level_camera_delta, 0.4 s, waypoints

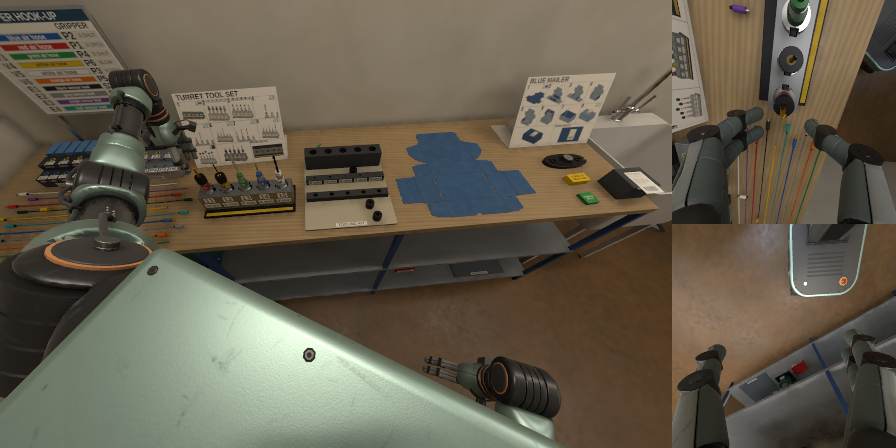R 308 690 -18, 0 100 1, -91 0 42, 126, tips 0 -75 146, 12 74 147, -12 74 147. L -485 506 577, 0 100 0, 19 0 -98, 45, tips 0 31 145, 12 -30 147, -12 -30 146. Base. Head 24 57. Camera 737, 0 84 55, 100 0 0

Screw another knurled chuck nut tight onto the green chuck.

R500500500t500500500i500500500m500500500 L500500500500399500500t500500500i500500500m500500500 B500500500 E500500
